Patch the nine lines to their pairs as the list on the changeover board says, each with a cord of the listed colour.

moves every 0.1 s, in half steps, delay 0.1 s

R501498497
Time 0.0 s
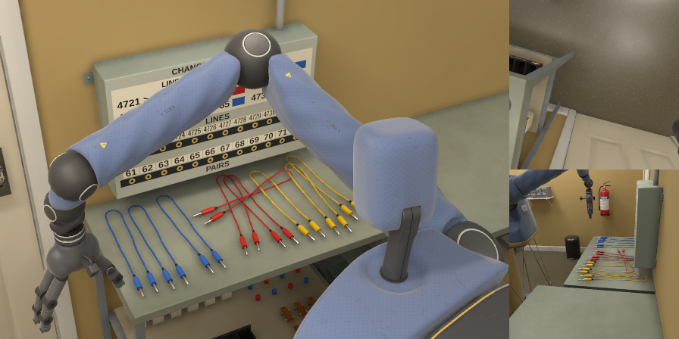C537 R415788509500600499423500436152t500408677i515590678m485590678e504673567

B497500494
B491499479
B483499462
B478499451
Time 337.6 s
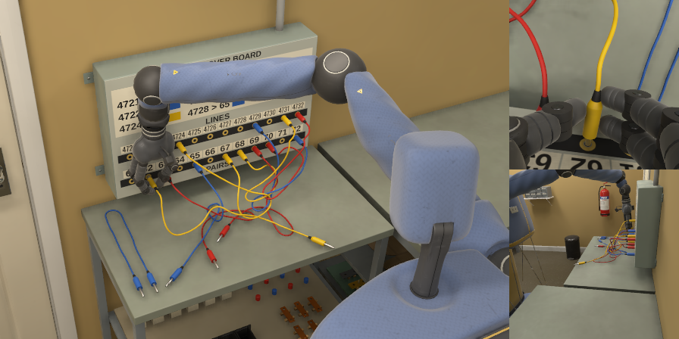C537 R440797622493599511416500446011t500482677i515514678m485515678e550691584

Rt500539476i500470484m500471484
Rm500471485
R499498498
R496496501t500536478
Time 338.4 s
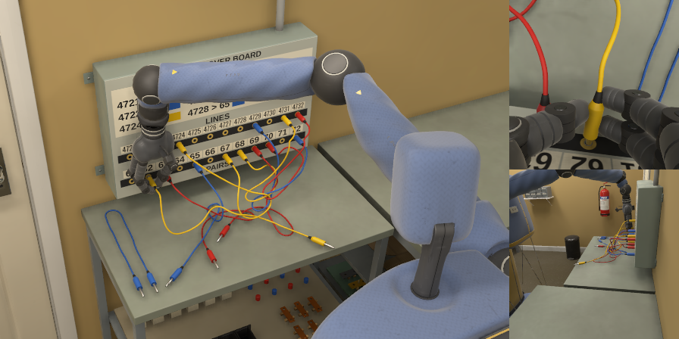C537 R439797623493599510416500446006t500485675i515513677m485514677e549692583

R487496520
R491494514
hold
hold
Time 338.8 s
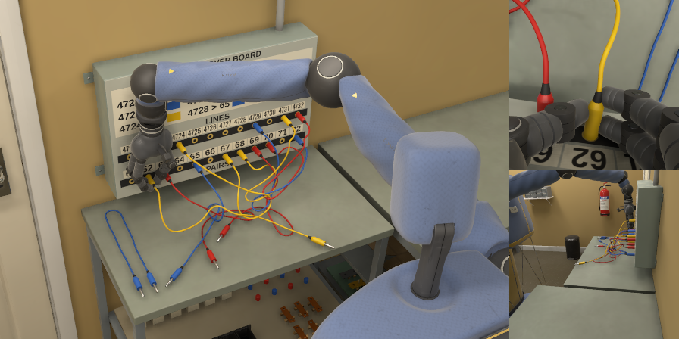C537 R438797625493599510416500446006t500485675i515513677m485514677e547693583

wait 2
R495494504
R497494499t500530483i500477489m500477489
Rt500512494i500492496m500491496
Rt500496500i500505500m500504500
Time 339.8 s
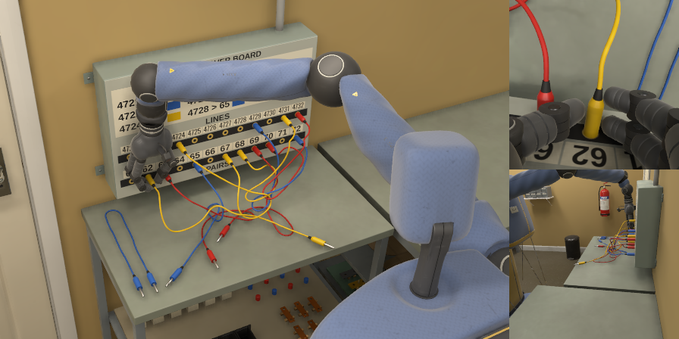C537 R438797626493599511416500446021t500477676i515521678m485521678e548692583

R504480490t500501500
R508462482500496500500i500499500m500499500e507476495
R516438465500486500500e519456494
R526420447499476498500t500499500i500501500m500501500e530444494
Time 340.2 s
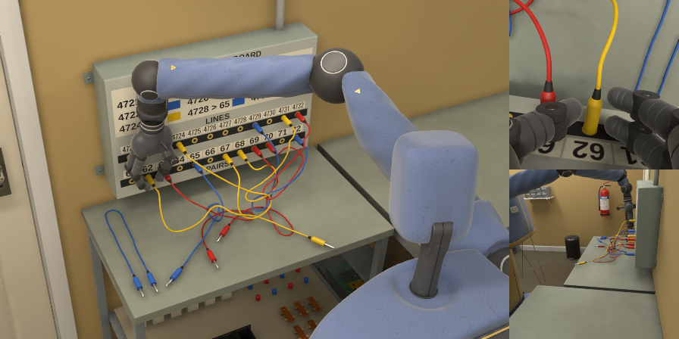C537 R439792623493599511417500444021t500477676i515521678m485521678e552685583

R536410434496462495500e538436492
R543410429493450494500e541432488
R554424435493440494500
R565442448495430493500
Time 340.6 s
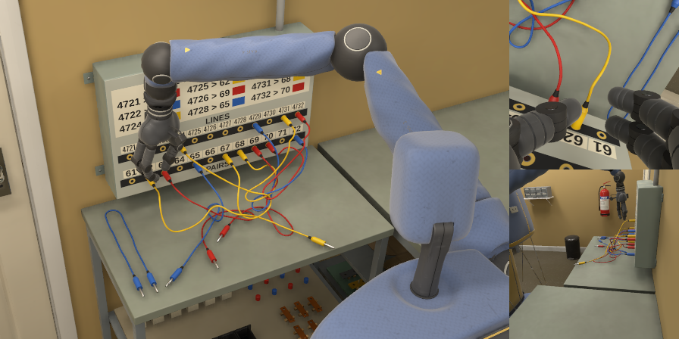C537 R448773609492599507439500421023t500477676i515522678m485522678e564669581

R574466470498426494500
R577488489498426494500
R581500498496426495500e566472508
R580504501497424497500
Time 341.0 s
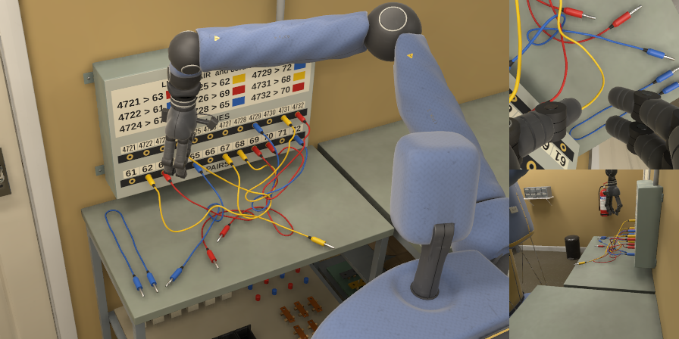C537 R464767604493600502491501400024t500476676i515522678m485522678e580660583

R579502499499424498500
R579502499499426498500
R580502501499426498500e559476498
R580504501499426498500e555474493
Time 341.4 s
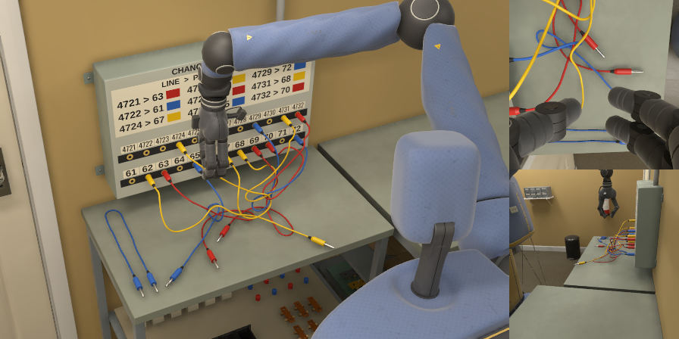C537 R482768604494600498547501412024t500476676i515522678m485522678e596654583

R580504501499426498500e553474492
R580502501499426498500e552482496
R579502499501426497500e558502509
R577504499501426497500e562520521
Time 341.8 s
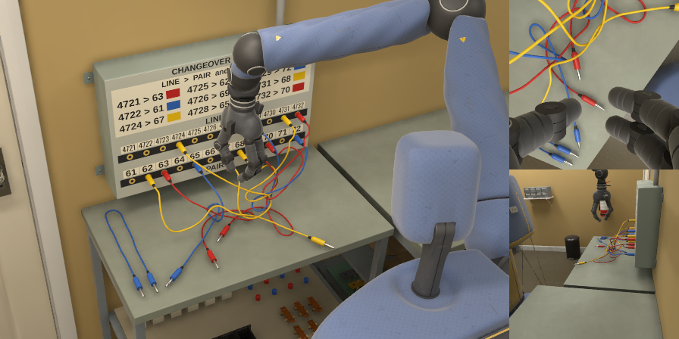C537 R500770605497600495588500452024t500476676i515522678m485522678e609650582

R578504501499424498500e562518516
R578504501499424498500e561506506
R579502499502426499500e562512510
R577504498502426499500e562510505
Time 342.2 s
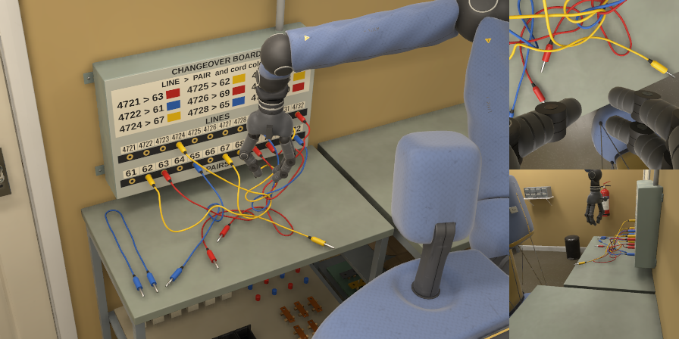C537 R518771605500600495600501508024t500476676i515522678m485522678e625653584

R579514499499426498500e555504498
R577528499499426498500e559526513
R574558501501430497500e558546526
R569586501502438499500e547552526
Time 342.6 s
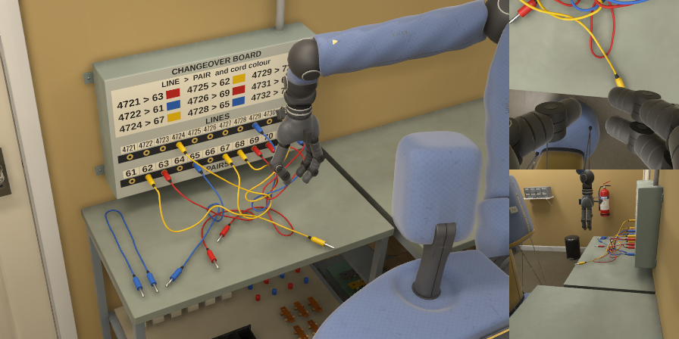C537 R536776605502600497580501560024t500476676i515522678m485522678e639658586

R556596499499450498500e541572538
R542588498499460498500e530574538
R530570499500472500500e518550523
R517542495500484500500
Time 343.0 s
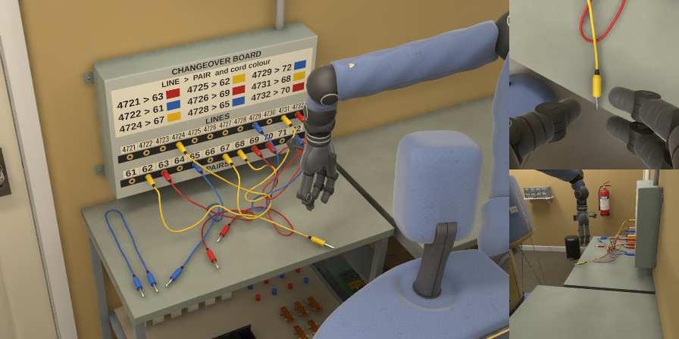C537 R548797606504600497553500585024t500476676i515522678m485522678e645670592

R509516494502492499500
hold
R499498498
hold
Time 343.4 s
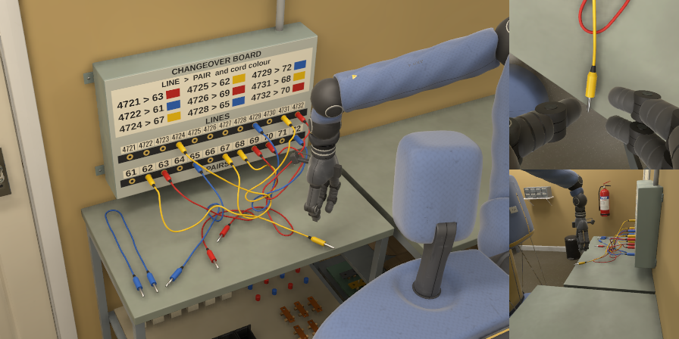C537 R550801606504600498548500587024t500476676i515522678m485522678e646671593

R499500498t500502500i500498500m500498500
R500516496499504503500t500503499
R500538494500506504500t500502500i500498500m500498500e517552521
R501562493501506504500t500503499i500498499m500498499e517578532
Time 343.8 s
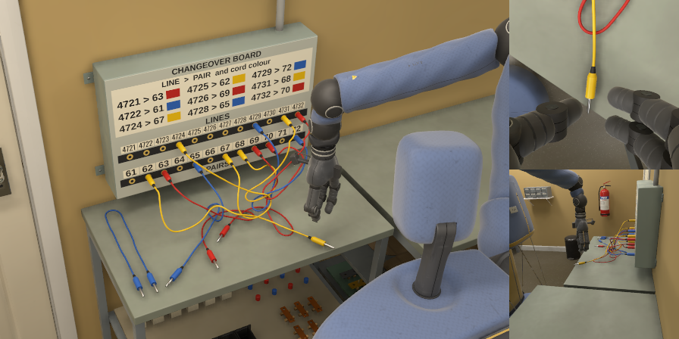C537 R550804606503600498550501586020t500478676i515521678m485521678e647676595

R503576492501506504500t500499500i500501500m500501500
R501570493500506504500t500503499i500497499m500497499
R499552492t500507498i500494499m500494499
R500536494t500510497i500492498m500492498
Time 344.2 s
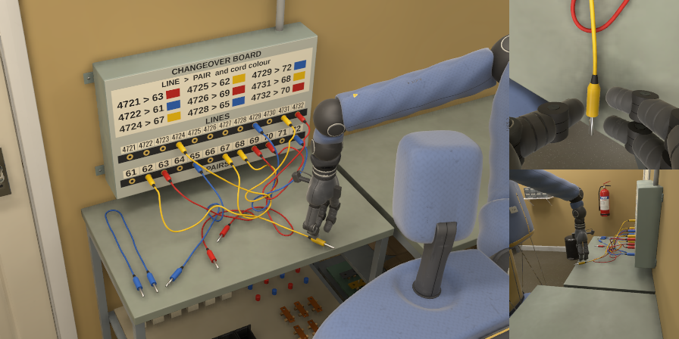C537 R550820605500600498554502584017t500480675i515520677m485520677e648688599

R499526496t500497502i500502501m500502501e504534511
R499514498e506530509
Rt500492503
Rt500494502i500505502m500504502
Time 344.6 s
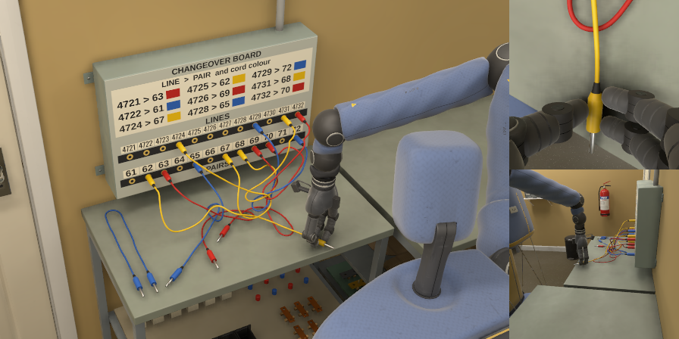C537 R550825605500600498554502584013t500482676i515517677m485518677e648692601

Rt500498501i500502501m500502501
Rt500503501i500498501m500497501
Ri500497501
R501504497t500505500i500496500m500496500
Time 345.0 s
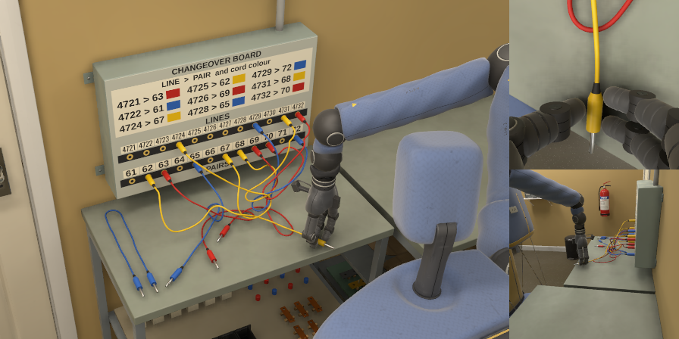C537 R550825605500600498554502584013t500481677i515517678m485517678e649692601

Rt500506500i500495500m500495500
Rt500501500i500495500m500495500
Rt500504498i500498499m500498499
R502506499502500499500t500508496i500496497m500495497
Rt500513494i500493496m500493496
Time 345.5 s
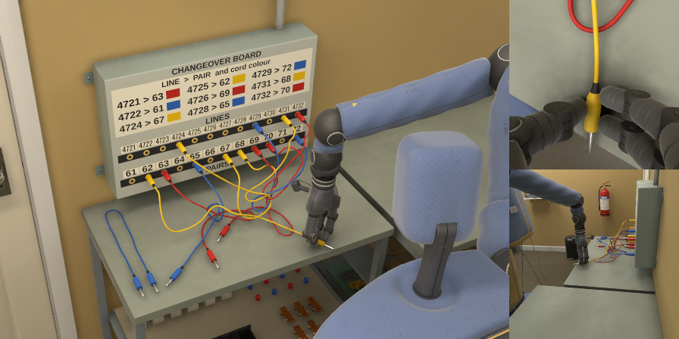C537 R550825605499600498554502584009t500483677i515514678m485514678e649693601

hold
hold
R500502489500504500500t500511496
R502502478500510500500
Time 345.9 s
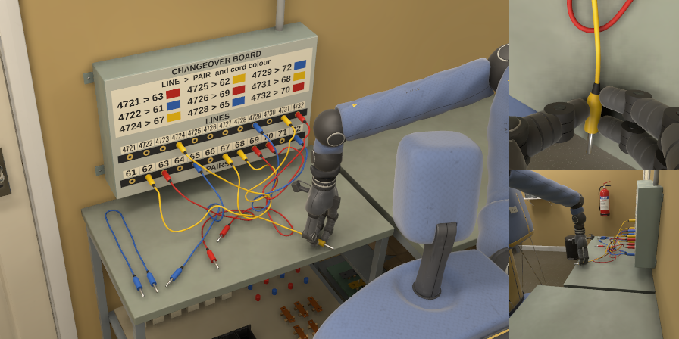C537 R550825605499600498554502584007t500485676i515514677m485514677e649693601

R503502469499514498500
R500502463499516498500
R500500461500518500500
R500500463500518500500
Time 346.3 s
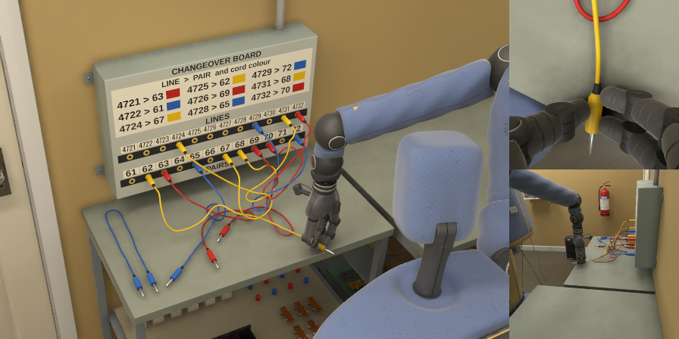C537 R550825598499600498563502578007t500485676i515515677m485515677e649693601

R498500468500514500500
R497500475499512498500t500509497
R497500486499508498500t500504499i500496499m500496499
Rt500499500i500501500m500501500
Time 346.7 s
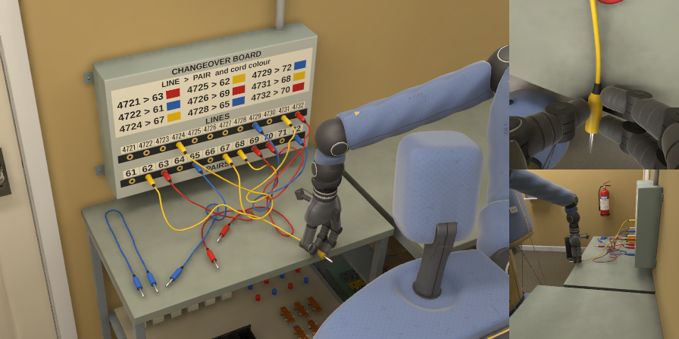C537 R549825593499600499571501571007t500485676i515515677m485515677e648694601

Rt500498500i500502500m500502500
R500500496t500497500i500503500m500503500
Rt500495500i500504500m500503500
hold
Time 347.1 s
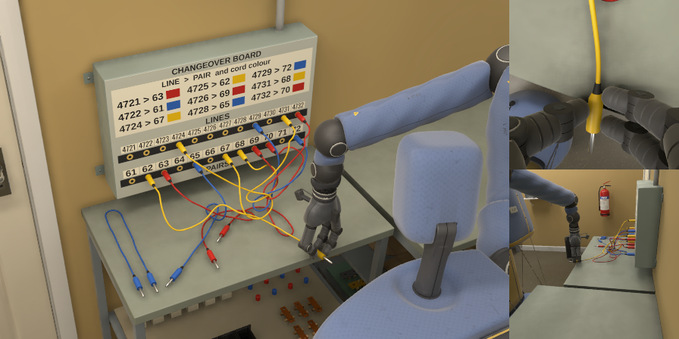C537 R549825593499600499571501570011t500483676i515517677m485518678e648694601

Ri500504501
Rt500497501i500504501
R497490499t500497501i500504501
R494478502t500499500i500504501
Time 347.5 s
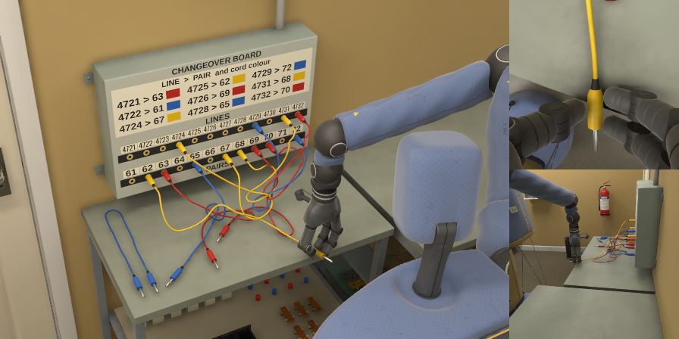C537 R549825593499600499571501570017t500480676i515519677m485520678e648693601

R493468505t500499500i500501501e504482494
R493468503t500499500m500501500e504482494
R494476500e503490497
Rm500502500
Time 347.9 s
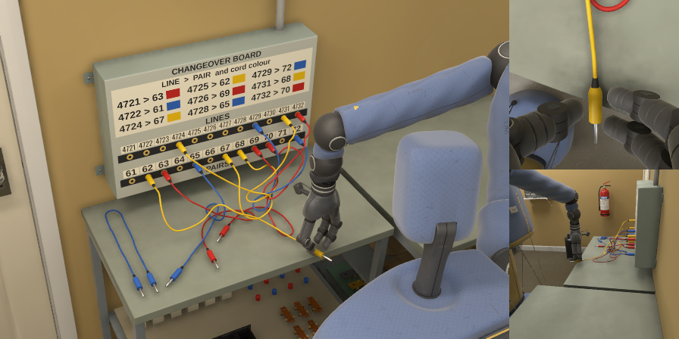C537 R548819594499600498571502570020t500478676i515521678m485520678e648690600

Rt500499501
hold
hold
hold
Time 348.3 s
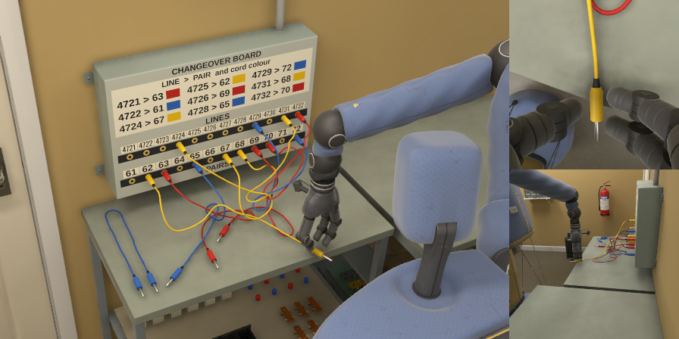C537 R548819594499600498571502570022t500477677i515521678m485522678e648690600

hold
hold
hold
hold
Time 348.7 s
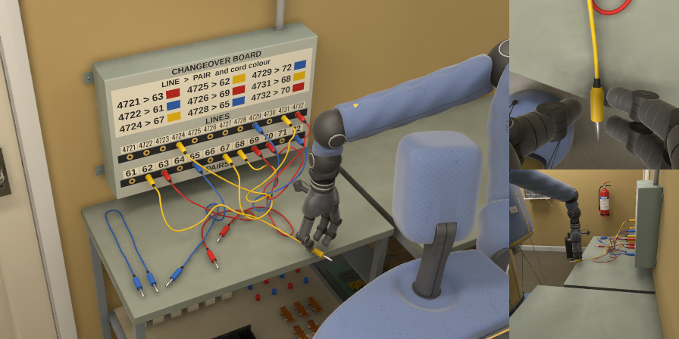C537 R548819594499600498571502570022t500477677i515521678m485522678e648690600

R500502494507496491500t500499500i500501500
R498506490515490483500
R496514489518488480500
R498524490517490483500
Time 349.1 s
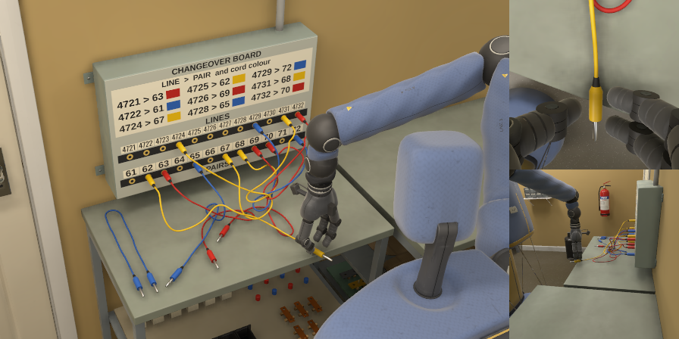C537 R548820593507600505567491573023t500476677i515522678m485522678e635686601

R502526495509494490500
R506520498
R504510499
hold
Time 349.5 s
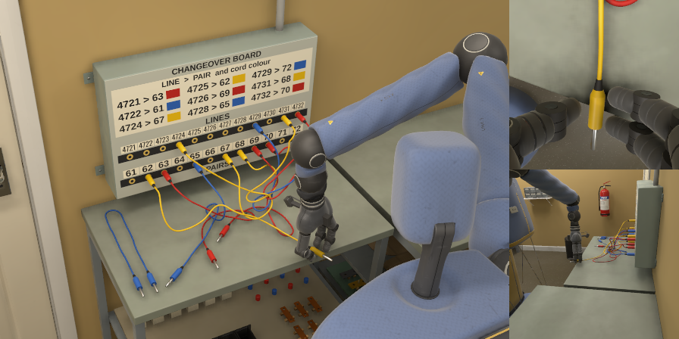C537 R549825593513599511564483575023t500476677i515522678m485522678e630688602

hold
Rt500505500i500495500m500496500
hold
Rt500505500m500496500
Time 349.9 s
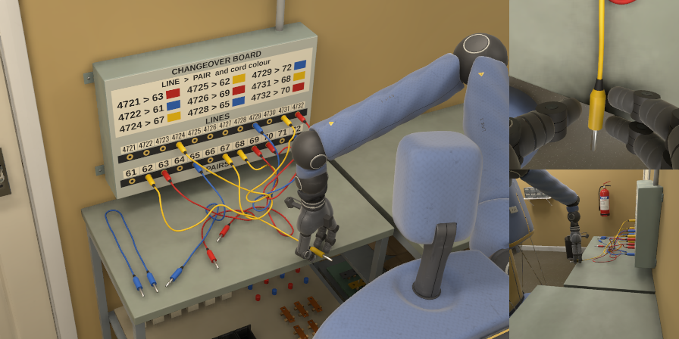C537 R549825593513598511564483575021t500478677i515521678m485520678e629688602

Rt500506499i500494499m500495500
Rt500506499
Rt500506500i500495500m500495500
Rt500501500i500495500m500495500
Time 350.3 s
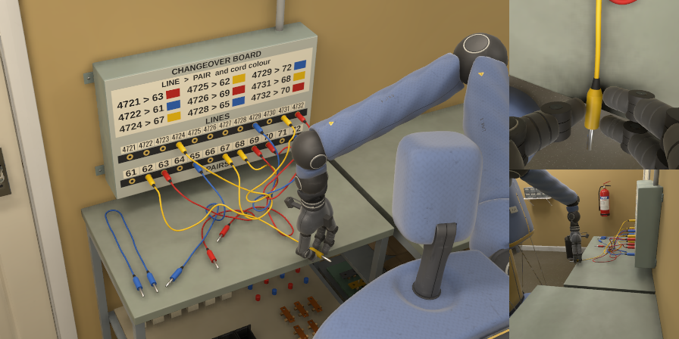C537 R549825592513599511563483575012t500481677i515517678m485516678e629688602

Rt500504498i500497499m500497499
R498502501t500512495i500492497m500493497
Rt500519491i500488494m500488494
Rt500521490i500487494m500488494
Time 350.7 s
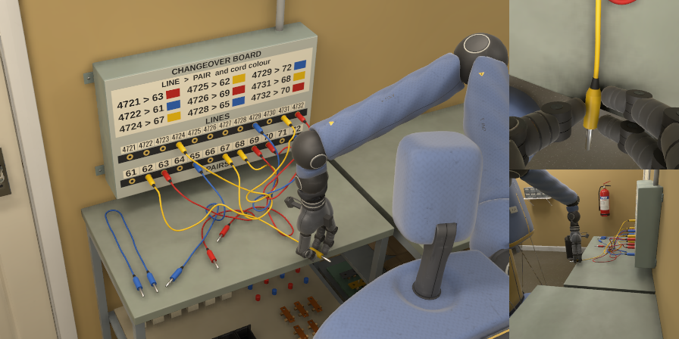C537 R549825592513599511563483575010t500481677i515515678m485513678e629688602

Rt500521491i500487495m500488495
hold
Rt500520492
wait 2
R500500500502490499500
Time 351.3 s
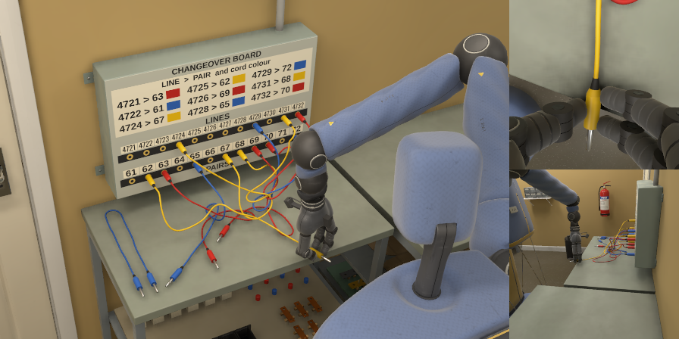C537 R548825592513599511563483576009t500483676i515514677m485513677e629688602

R499500498502478499500e502494499
R500498496500474500500
R500498496500474500500t500514494i500490496m500490496
R500498496500484500500t500505498i500496499m500496499
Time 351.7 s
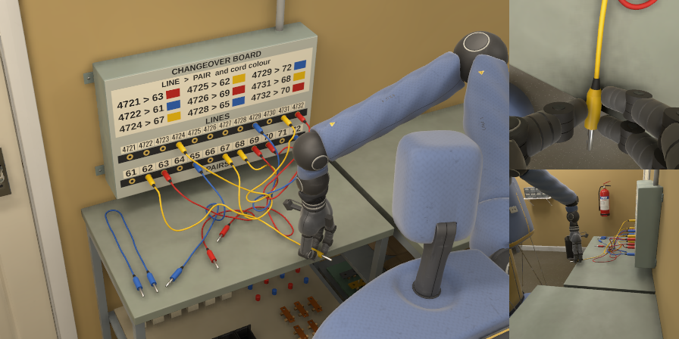C537 R549825592511598513551483584009t500483676i515515678m485514678e630687602

Rt500499500i500501500m500501500
Rt500498500i500502500m500502500
Rt500497500i500502500m500502500
hold
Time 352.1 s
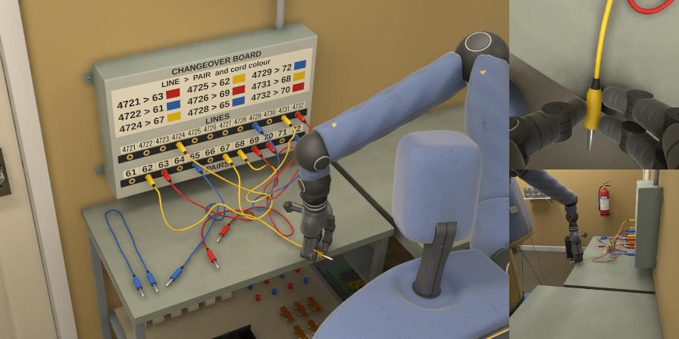C537 R549825592511598514547483587013t500481677i515517678m485516678e630686602

hold
Ri500501500
R499498496502500499500
R498500494506500498500t500501500
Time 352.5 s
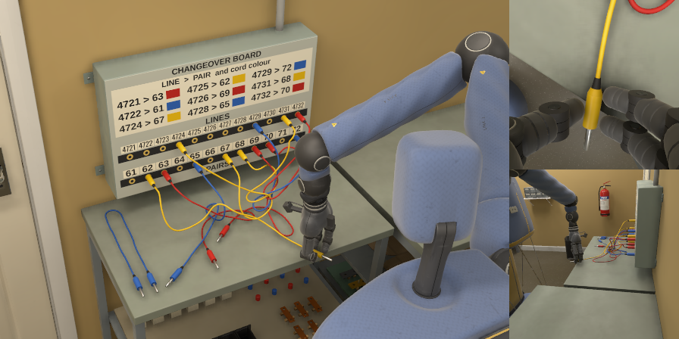C537 R549825592511598514547483587015t500479677i515518678m485516678e630686602

R498500494509500494500
R498500494507500495500
hold
R499498498
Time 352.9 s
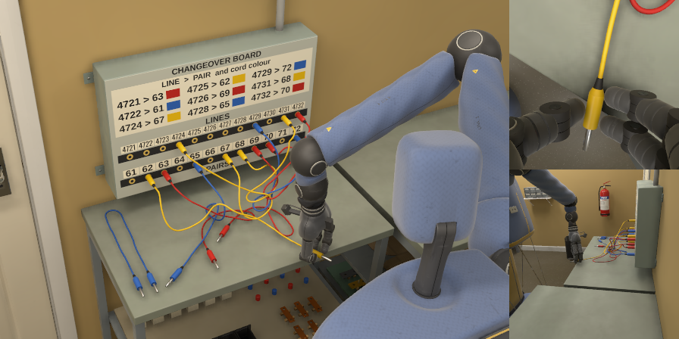C537 R548826592514597518546477586015t500480677i515519678m485517678e625685602

Rt500504500i500497500m500496500
Rt500505500i500496500m500495500
Rt500502500i500501500m500495500
Rt500503499i500498500m500497499
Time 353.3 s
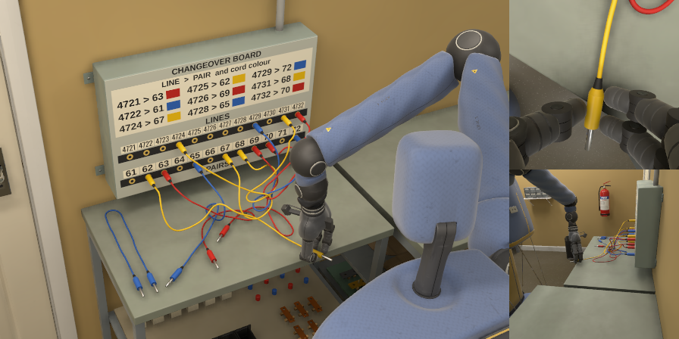C537 R548826592514597518546477586012t500482677i515518678m485516679e625685602

Rt500510495i500492497m500491496
Rt500517492i500486495m500486494
Rt500519491i500485494m500485493
Ri500485494
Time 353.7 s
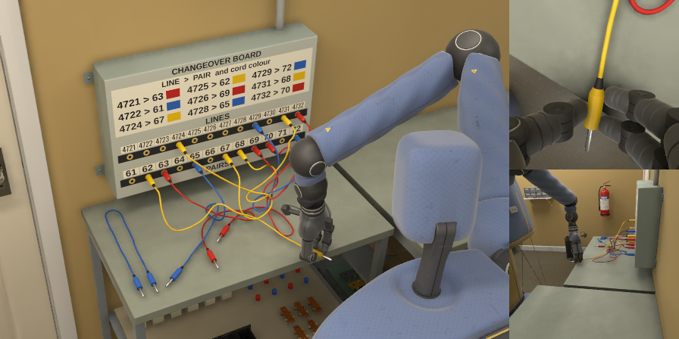C537 R548826592514597518546477586010t500484676i515517678m485514678e625685602

hold
hold
Rt500509496i500493497m500493497
Rt500501500i500500501m500499500
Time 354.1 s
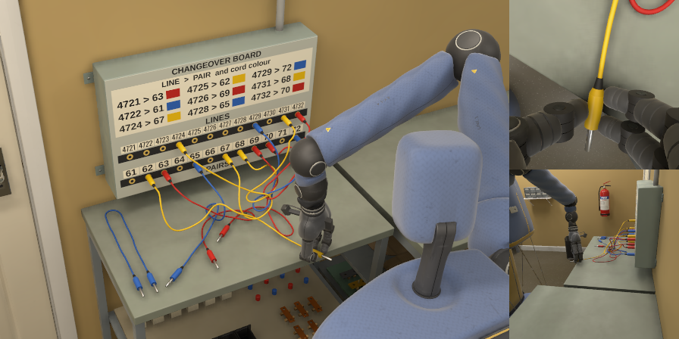C537 R548826592514597518546477586009t500484676i515517677m485514678e625685602

Rt500498500i500502500m500501500
Rt500498500i500502500m500502500
Ri500502500
hold
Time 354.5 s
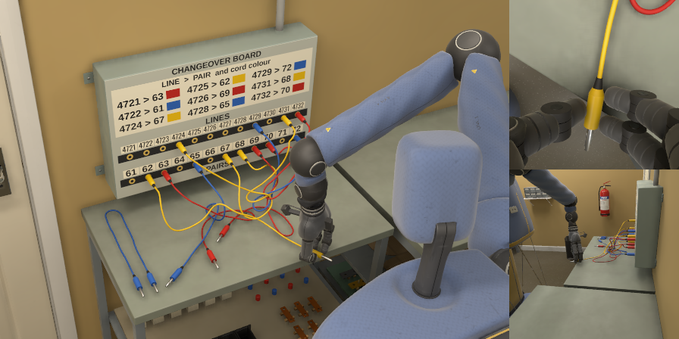C537 R548826592514597518546478586014t500481676i515519678m485516678e625686602

R497498499499502498500m500501500
R496498500500506496500
R494498500500508494500i500501500
R492498501499508492500
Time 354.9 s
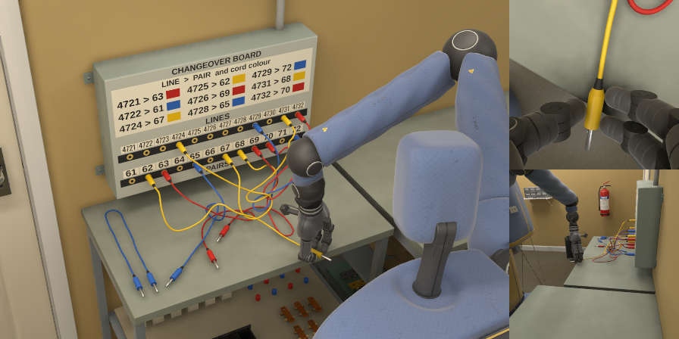C537 R548826592517597517549477584015t500481676i515519678m485517678e621685602

R494498500500506494500
Ri500501500
R497498499500502500500i500499500
Rt500503500i500497500m500496500
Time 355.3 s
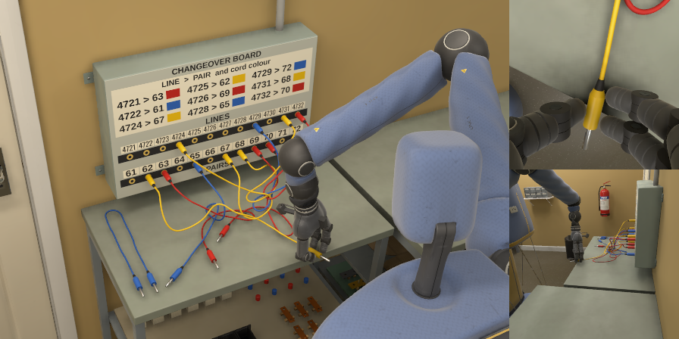C537 R547826592520597516551476583015t500481676i515520678m485517678e618685602

Rt500504500i500496500
Ri500496500m500495500
Rt500499500i500501500m500499500
R498500501t500507497i500496498m500495498
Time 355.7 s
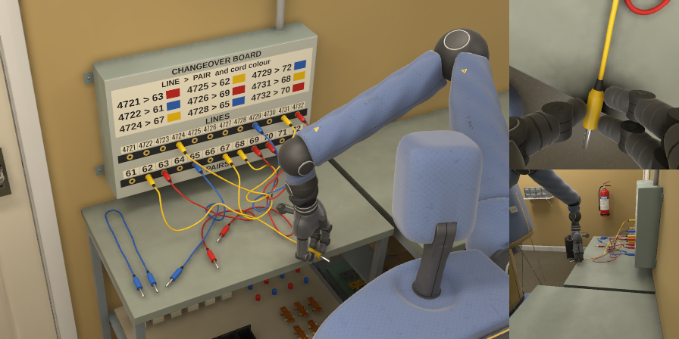C537 R547825592520597516551476583012t500481677i515518678m485514678e618685602

Rt500514494i500490496m500490495
Rt500520492i500486495m500486494
Rt500519492
hold
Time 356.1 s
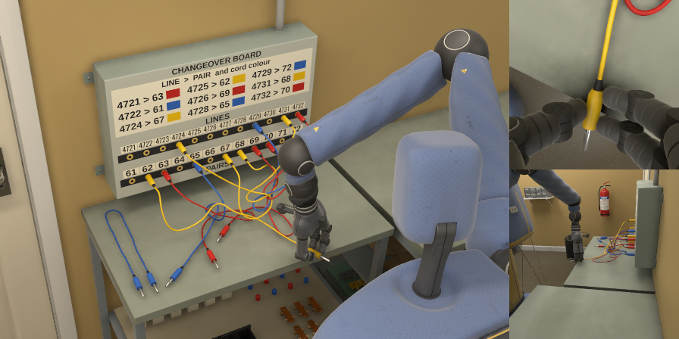C537 R547825592520597516551476583009t500483676i515516677m485513677e618685602

hold
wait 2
R500486500498504501500
R499468503497510503500
R493444505497520508500e544478491
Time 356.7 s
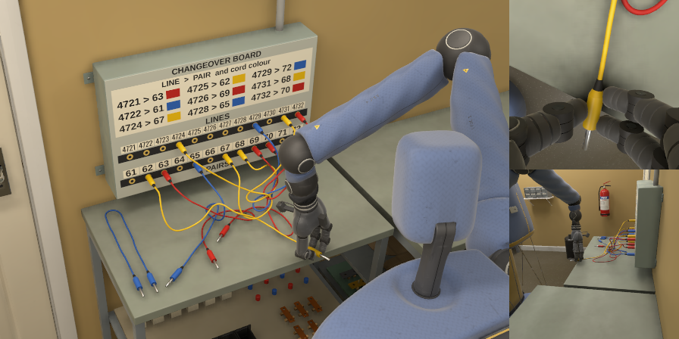C537 R547823593519597514554478581009t500483676i515516677m485513677e621684601

R488424507494534511500t500515493i500489496m500489495e553472487
R475416512493550514500t500512495i500492497m500491497e549478489
R465422520493560514500t500514494i500490496m500490496e538488492
R460432524494564511500t500516493i500489496m500488495e521476487
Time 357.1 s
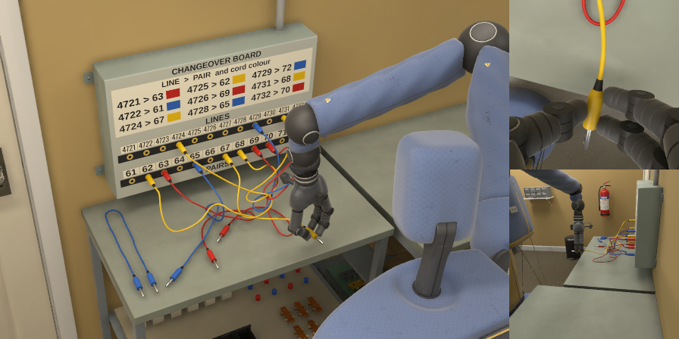C537 R542806596513599503581488558009t500483676i515517677m485513678e631678598

R460438524496566510500t500518492i500487495m500487494e510466483
R457438521498566512500e513478489
R459442521500566511500e516496498
R458448519501566508500e507504501
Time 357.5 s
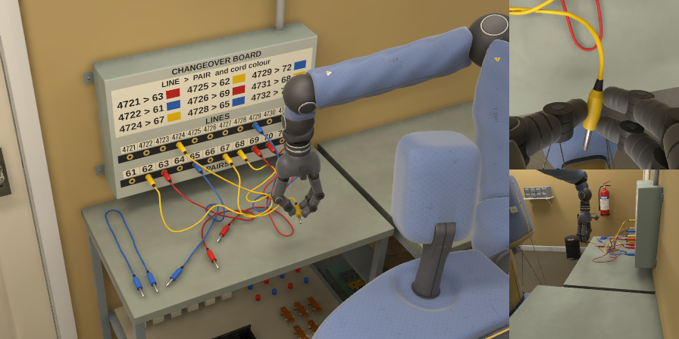C537 R533793601504600496599497511009t500484676i515517677m485513677e633673595

R455456516502566506500e494504502
R451464511502566506500e482504503
R449468507503566503500e471486497
R448472505503568501500e460476490
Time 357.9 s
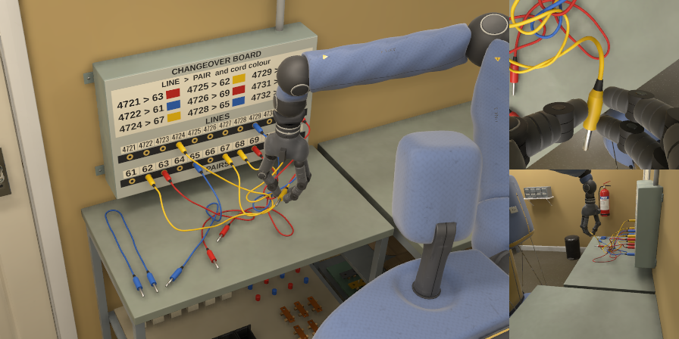C537 R522785605499600497592500461009t500484676i515517677m485513677e629671595

R448474505500568500500e459486495
R450474505500566500500e462502502
R451474507501566502500e460502501
R449476507503568501500e455482490
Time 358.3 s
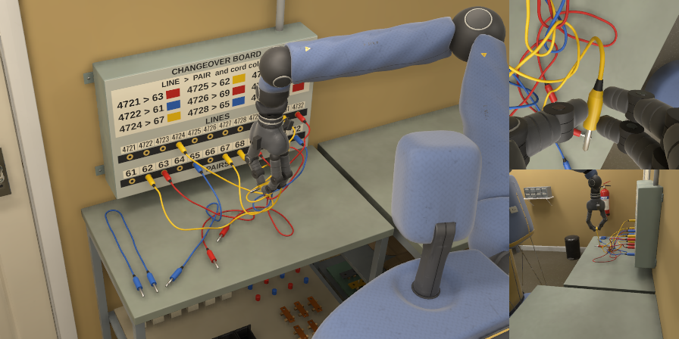C537 R511780607497600498561500420009t500484676i515517677m485513677e620669594

R448474505502568499500e452480487
R448472504500568500500e453498495
R449476507501566502500e454494492
R449480514503566501500e449484486
